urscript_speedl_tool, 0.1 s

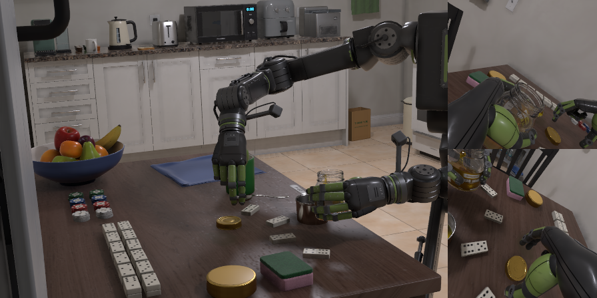R 17 432 1363, 1 100 1, -11 1 -99, 76, tips 15 1 125, 24 92 126, 6 92 125, -10 40 66, -22 39 59. L 176 409 1250, -86 25 44, 49 18 85, 34, tips 16 -13 123, 25 -66 124, 10 -59 127, -12 -67 121, -27 -75 109. Camera 507, -1 24 97, 100 4 0

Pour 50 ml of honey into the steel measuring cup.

speedl(in_tool([-0.067, 0.045, 0.048, -0.02, -0.01, -0.34]), a=5) # right
rq_move(53) # right
set_thumb([0.000, 0.000, 0.000]) # right
set_index([0.000, 0.000, 0.000]) # right
set_middle([0.000, 0.000, 0.000]) # right
set_ring([0.000, 0.000, 0.000]) # right
set_little([0.000, 0.000, 0.000]) # right
speedl(in_tool([-0.135, -0.004, 0.019, 0.08, 0.03, -0.08]), a=5) # left
rq_move(204) # left
set_thumb([0.000, 0.000, 0.000]) # left
set_index([0.000, 0.000, 0.000]) # left
set_middle([0.000, 0.000, 0.000]) # left
set_ring([0.000, 0.000, 0.000]) # left
set_little([0.000, 0.000, 0.000]) # left
